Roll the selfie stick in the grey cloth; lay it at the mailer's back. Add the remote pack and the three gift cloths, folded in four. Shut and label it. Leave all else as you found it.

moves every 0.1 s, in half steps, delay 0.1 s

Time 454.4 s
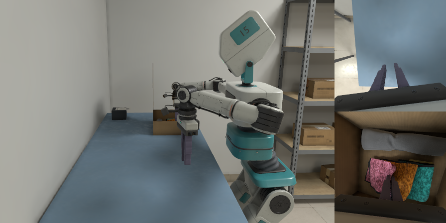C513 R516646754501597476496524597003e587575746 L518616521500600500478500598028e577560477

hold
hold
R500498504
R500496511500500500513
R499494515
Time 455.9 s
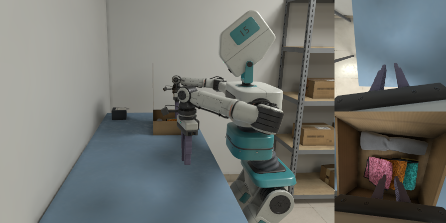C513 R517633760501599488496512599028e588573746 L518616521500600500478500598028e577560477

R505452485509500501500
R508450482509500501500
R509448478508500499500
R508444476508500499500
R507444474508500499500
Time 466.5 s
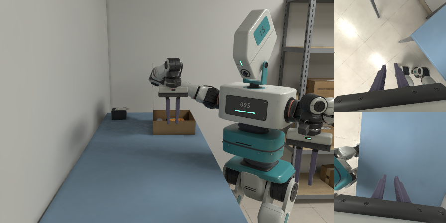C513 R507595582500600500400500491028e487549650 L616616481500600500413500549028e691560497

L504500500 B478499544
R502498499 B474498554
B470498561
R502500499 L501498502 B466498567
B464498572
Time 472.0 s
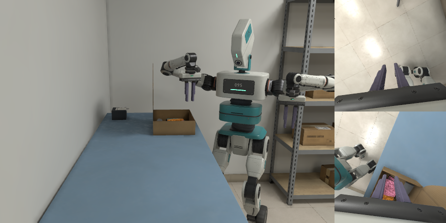C513 R532595717500600500404500473028e500550785 L657616636500600500405500533028e722560661

B508500420
B508500419
B508499418
B508499418
B508500419
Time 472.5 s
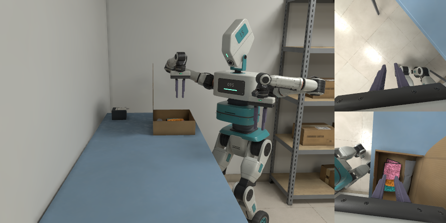C513 R519595747500600500400500504028e511550822 L613616632500600500420500560028e683560634

B507500420
B507499422
B507499424
B507499427
B507500430
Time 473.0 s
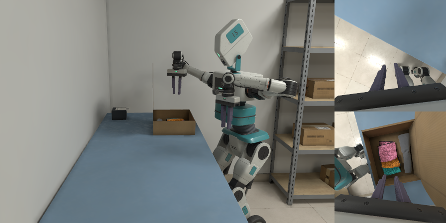C513 R517595778500600500406500534028e531550852 L572616640500600500442500582028e639560622

B506500434
B506500438
B505500443
B505500448
B505499454
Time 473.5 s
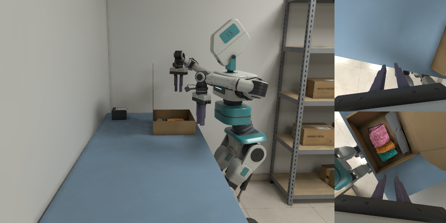C513 R522595803500600500417500556028e552550870 L542616656500600500464500593028e604560621

B504499460
R499500498 L500500500 B503500465
B502500472
L501500497 B502500479
B502500485
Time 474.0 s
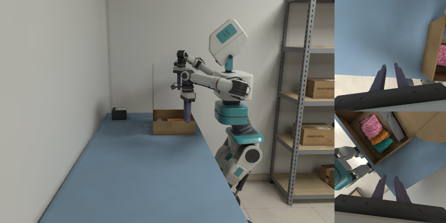C513 R527595816500600500426500567028e565549878 L527616667500600500477500597028e586560624

L502500499 B501500492
R499500498
hold
hold
hold
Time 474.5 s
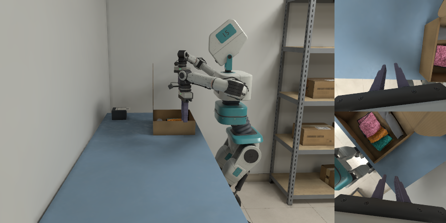C513 R528595818500600500427500568028e566549878 L525616669500600500479500598028e584560624

hold
hold
R500490500e500490500 L500490500e500490500
R500474500e500474500 L500474500e500474500
R500460500e500462500 L500460500e500462500
R500456500e500458500 L500458500e500458500
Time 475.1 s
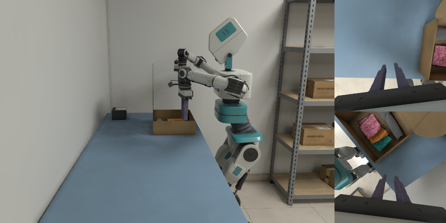C513 R528589818500600500427500568028e566544878 L525610669500600500479500598028e584555624

R500462500e500460500 L500462500e500460500
R500474500e501470502 L500474500e500470500
L500490500
hold
hold
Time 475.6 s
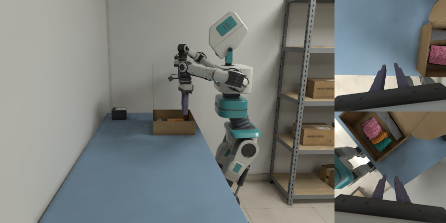C513 R528584818500600500427500568028e566538878 L525605669500600500479500598028e584549624

hold
hold
R496498500498498501500 L497494503501506504500
R489496500494494502500 L491490505504514505500
R485492501491490503500 L486484509507520508500
R481490501489488504500 L483480511508526510500
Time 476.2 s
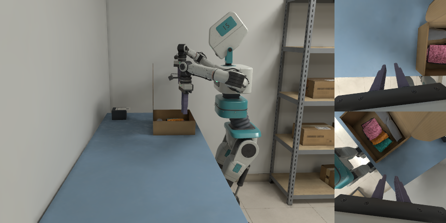C513 R526583818499600497425501566028e567539879 L523603670497600502486497599028e585549624

R478490499489488504500 L483476511509528512500
R477490500487488505500 L481476513509528512500
R478490499487486505500 L482478515509528512500
R479490501489486504500 L482478515508528510500
R479490501489488504500 L483476513508528510500
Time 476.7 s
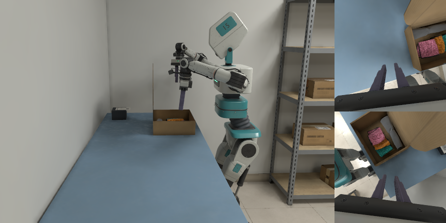C513 R520580818496599485417505556028e568542881 L519597674488599512514489598028e586550624

R478490499487488505500 L483476513509528512500
R480488499488486507500 L483478513509528512500
R480488499489488506500 L483476513510528511500
R479490501489488504500 L484476514510528511500
R479490501487486505500 L484478514509528512500
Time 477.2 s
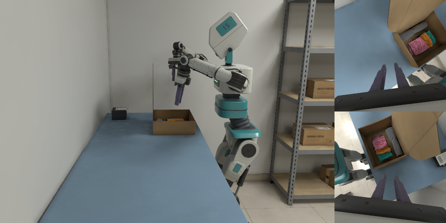C513 R515577818494596473411506544028e569544882 L514590677483595525541484590028e586550624

R478488499487488505500 L484478514509528512500
R480488499489488504500 L483476513509528512500
R480490499489486504500 L483476513509528512500e495490504
R481490501489486504500 L484476514509528512500
R479488501489488504500 L484474514509528512500
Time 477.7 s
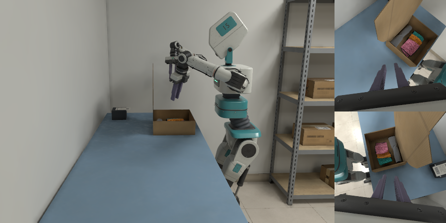C513 R509574818494592461405507531028e568546882 L509584681481591538566483573028e585549624

R481488501487488505500 L486476514508528510500
R480490499487488505500 L488478513508528510500
R479490501489488504500 L486476514509528512500
R481488501489488504500 L486476514509528512500
R481488501487488505500 L486476514509528512500
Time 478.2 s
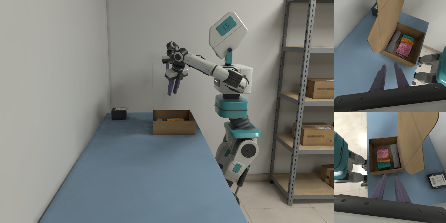C513 R503571818496587450402507519028e565547881 L505577685484585550585486551028e580548626

R481488501488486507500 L486476514509528512500
R481488501489486504500 L487476511510528511500
R481488501489488504500e488496492 L487476511510528511500
R481488501487488505503 L488476513509528512500
R481488501487488505500 L488476513509528512500
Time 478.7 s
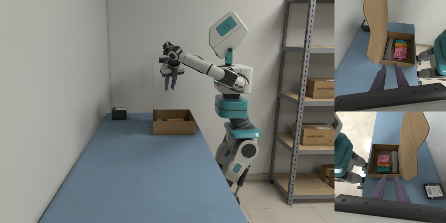C513 R498567818499580440400503506028e562547878 L501570689490579561597493525028e574546629

R481490501489488504500 L488478513508526510500
R483492500491490505500 L491482510505522509500
R489494500494494502500 L494486507505516507500
R496496501498496501500 L497492503
hold
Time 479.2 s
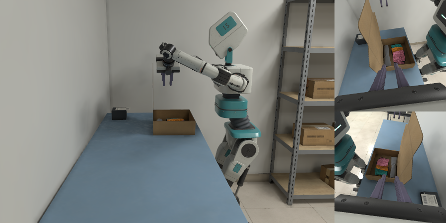C513 R494565819503574433400500496031e558548876 L499565691497574567600500504028e568545633

L500500500500500500500
hold
R498500501 L498500501
R487502499 L485502501
R471504496 L470504500
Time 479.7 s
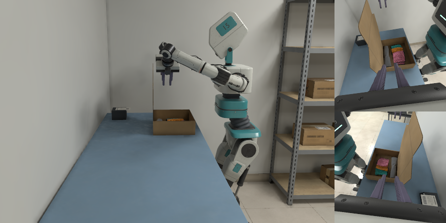C513 R493565818503575433400500496031e557547875 L498565691497574567600500504028e567545634

R455506493 L454508502
R447508490 L446508505
R449510489 L449508506
R455510489 L453510507
R462510489 L460510508
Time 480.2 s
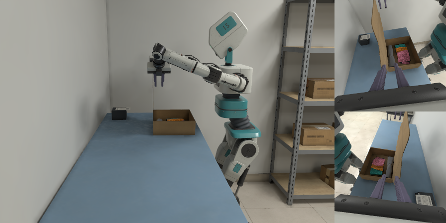C513 R480567816503574433400500495031e547546863 L485567693498574567600500504028e556544643

R466510489 L465510509
R472512489 L472512510
R481514488 L481514511
R491514486 L489514510e498498505
R496514484 L495516515
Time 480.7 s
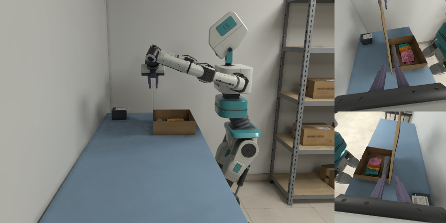C513 R473571812503575434400500495031e542546856 L478571696498574567600500504028e551544648

R498516484 L498516518
R500520483 L497520516
R499522481 L498522518
R499520481 L499522520
R500516483 L499516515
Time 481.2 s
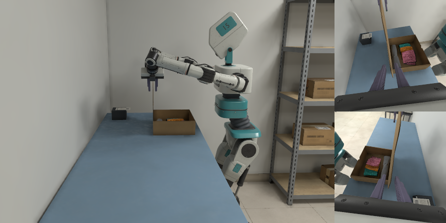C513 R473576807503575434400500496031e542549858 L477576701497574567600500504028e551546648

R500514489 L500512511
R500508496 L500508506
hold
L500500500
hold
R500500500500500500496 L500500500500500500496
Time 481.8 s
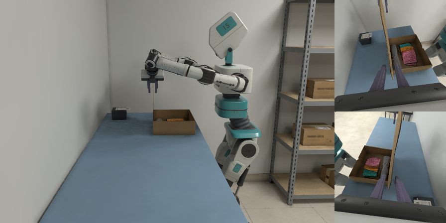C513 R473578806503575433400500496031e542550859 L477578702497574567600500504028e551547647

hold
hold
L500500500500500500496
hold
R500500500500500500496
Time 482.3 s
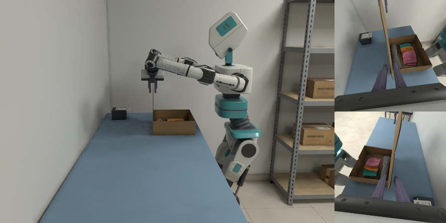C513 R473578806503575433400500496027e542550859 L477578702497574567600500504020e551547647

hold
R500500500500500500496
hold
L500500500500500500497
R500500500500500500496 L500500500500500500496
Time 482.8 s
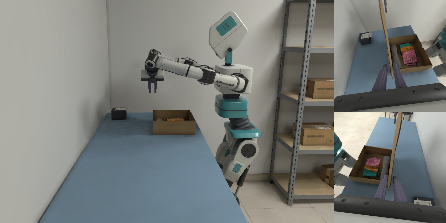C513 R473578806503575433400500496019e542550859 L477578702497574567600500504020e551547647

hold
R500500500500500500496 L500500500500500500496
hold
R500500500500500500497 L500500500500500500497
hold
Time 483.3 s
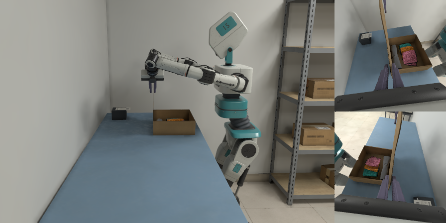C513 R473578806503575433400500496006e542550859 L477578702497574567600500504009e551547647

R500500500500500500497 L500500500500500500497
hold
L500500500500500500497
hold
hold
R500500500498500501506 L500500500500500500506
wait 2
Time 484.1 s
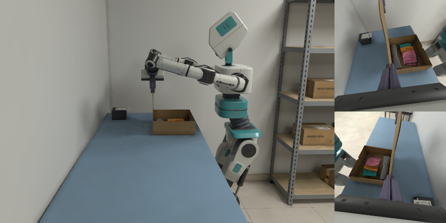C513 R473578806503575433400500496002e543550859 L477578702497574567600500504003e551547647

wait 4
R502500499500506500500 L502500499500494500500
R506500500500512500500 L506500500500488500500
R510500498500518500500e530500540 L509500501500482500500
R513500500500522500500e536502546 L511500502500478500500
R512500498500524500500e537502544 L512500504500476500500
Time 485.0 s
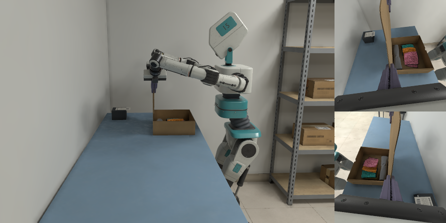C513 R475578806494575434400499509002e549551867 L479578702488574566599501517003e557547640

R512500498499526498500 L512500504499474498500
R511500496499526498500 L512500504499474498500
R513500495500524500500 L512500504500476500500
R513500495500524500500 L513500506500476500500
R513500495500526500500 L513500506500474500500
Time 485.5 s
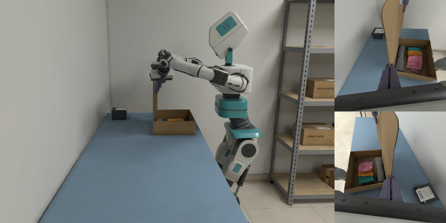C513 R479578805478574437405499533002e559552877 L483578703473574561592501540003e568548633

R513500495500526500500 L514500508500474500500
R514500493500524500500 L514500508500476500500
R514500493500524500500 L514500508500476500500
R514500493500524500500 L512500510500476500500
R512500491500524500500 L512500510500476500500
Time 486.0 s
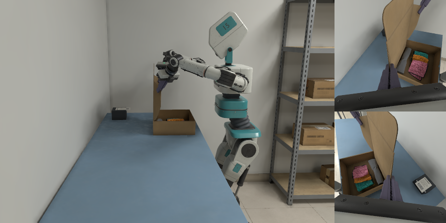C513 R483578804462574444416498555002e567551883 L486578705457573553579502561003e575547628

R512500491500524500500 L512500510500476500500
R512500491500524500500 L512500510500476500500e511484500
R511500490500524500500 L510500511500478500500
R508500493500518500500 L508500510500482500500
R506500493500512500500 L505500509500488500500
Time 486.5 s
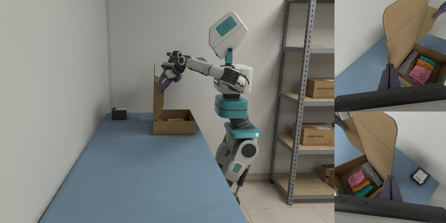C513 R486578802450573454431498572002e570550884 L489578707446573542563502577003e579545628

R502500495500506500500 L502500506500494500500
hold
hold
R501500497500504500500e502492499 L501500504499496498500
R502500495500510500500e501486497 L502500506500490500500
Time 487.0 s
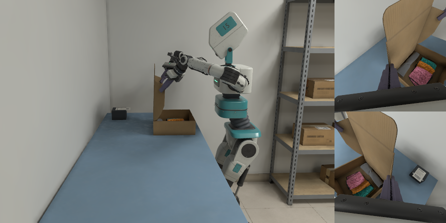C513 R486578801447573456434498575002e571549884 L490578708444572540559502580003e579544628

R505500492500518500500e497492497 L505500509500482500500
R507500491500522500500e493490494 L506500511502478499500
R507500491500524500500e493482492 L506500511502478499500
R505500490500524500500e488482490 L506500511500476500500
R505500490500524500500 L505500513499476498500
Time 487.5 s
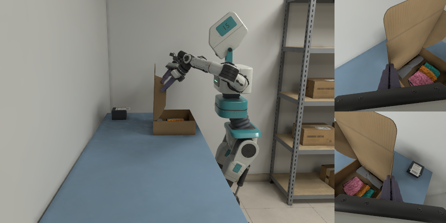C513 R488578799439572467452498588002e569546883 L492578710436572528541502591003e577540630

R505500490500524500500 L505500513499476498500
R506500487500524500500 L505500513502476499500
R506500487498524501500 L505500513502476499500
R506500487498524501500 L505500513500476500500
R504500488500524500500 L504500516500476500500
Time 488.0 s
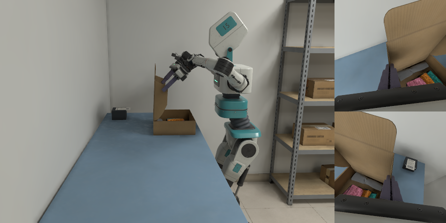C513 R490578795432571483474499597002e563540877 L493578714431571512518501598003e570533637

R503500486500524500500 L503500514502476499500
R503500486500522500500 L501500515502476499500e475466541
R501500487500522500500 L501500515502478499500
R501500485497524499500 L499500515502478499500
R501500485498524501500e475472454 L499500515502476499500
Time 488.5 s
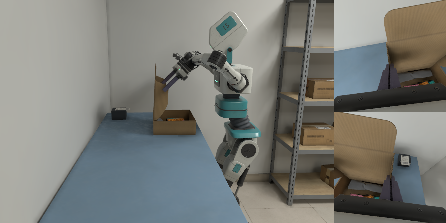C513 R491578792429571499498500600002e555534866 L494578717429571496494500600003e563525648

R501500485500522500500 L499500515502476499500
R500500487500516500500 L499500513502482499500
R501500491500512500500 L500500511502488499500
R500500494500506500500
hold
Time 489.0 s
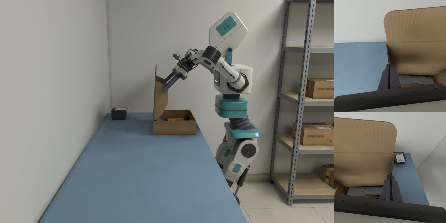C513 R491579790430570510514501599002e550530858 L494579719430570485478499598003e558521657

L500500504
hold
L500500504499502498511
hold
hold
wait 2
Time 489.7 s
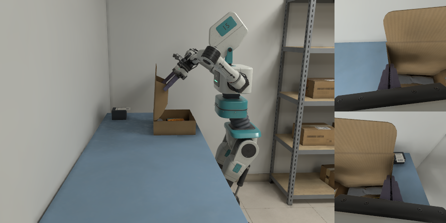C513 R491579790430570509514501599002e550530858 L494579720431570485478499598012e558521657

hold
L498500501500500500516
hold
L500500500500500500516
hold
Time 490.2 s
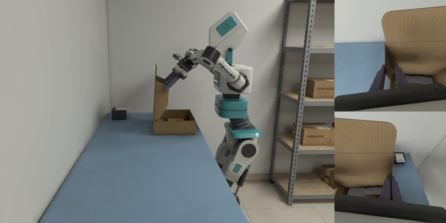C513 R491579790430570509514501599002e550530858 L494579720431571485479499598041e558521657

L500500500500500500514
hold
hold
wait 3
L500500500500500500520
hold
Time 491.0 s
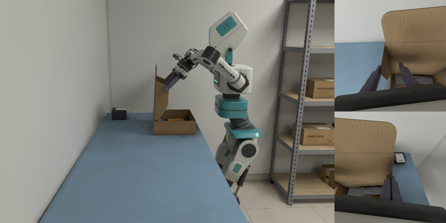C513 R491579790430571509514501599002e550530858 L494579720431571485479499598060e558521657

hold
hold
hold
hold
L500500500500500500520
hold
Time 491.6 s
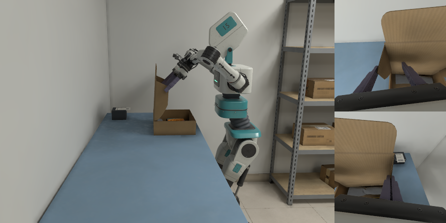C513 R491579790430571509514501599002e550530858 L494579720431571485479499598100e558521657

hold
hold
L502500499500500500524
hold
hold
hold
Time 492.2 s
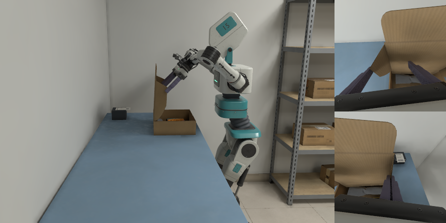C513 R491579790430571509514501599002e550530858 L494579720431571485479499598125e558521657

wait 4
L497500499
R497500499 L496500500 B499500500
R493500498 L494500500 B497500500
R491500499 L492500501 B495500500
R487502499 L487500500 B493500500
R485500499 L485500499 B492500500
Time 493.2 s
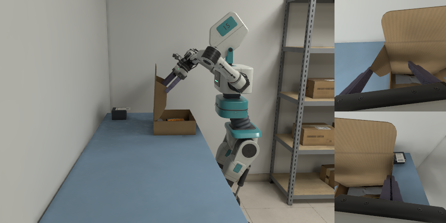C513 R491578790430571509513501599002e552530857 L494579720431571485479499598125e559521658

R483500500 L483500500 B491500500
R480500499 L480500499 B490500500
R478500499 L478500499 B489500500
R476500498 L475500501 B488500500
R474500499 L472500500 B487500500
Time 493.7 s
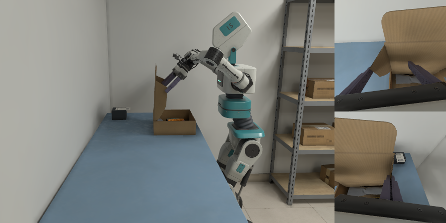C513 R491579790430571509513501599002e556531856 L494579720431571485479500598125e563523659

R472500500 L472500500e496500506 B486500500
R470500498 L470500500e496500506 B485500500
R470500498 L470500500e492504507 B484500500
R470500498 L470500498e490506508 B484500500
R470500498 L470500498e490504508 B484500500
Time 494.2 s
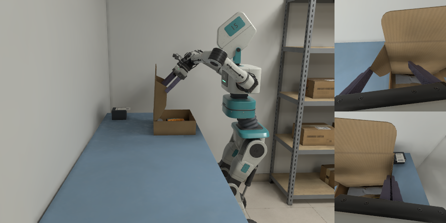C513 R491579790430571509513501599002e563532855 L494579720431571485479500598125e570523661

R470500498 L468500499 B484500500
R470500498 L468500499 B484500500
R470500498 L470500500 B484500500
R470500498 L470500500 B485500500
R472500500 L470500500 B485500500
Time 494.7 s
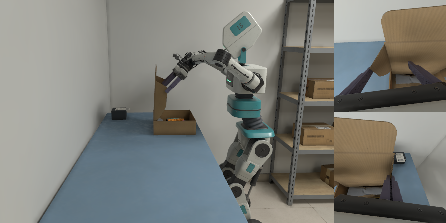C513 R491579790430571509514501599002e569534852 L494579720431571485479500598125e575525664

R472500500 L472500500 B486500500
R474500499 L474500499 B487500500
R476500498 L476498498 B488500500
R478500499 L478500499 B489500500
R480500499 L481500501 B490500500
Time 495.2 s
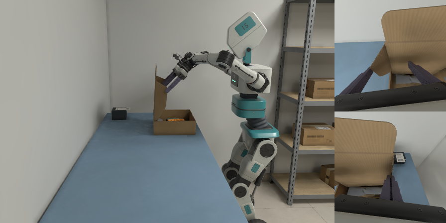C513 R491578790430571509513501599002e574535850 L494579720431571485479500598125e580527666

R483500500e499496492 L483500500 B491500500
R485500499 L485500499 B492500500
R489500500 L487500500 B494500501
R491500499 L490500502 B495500501
L494500500
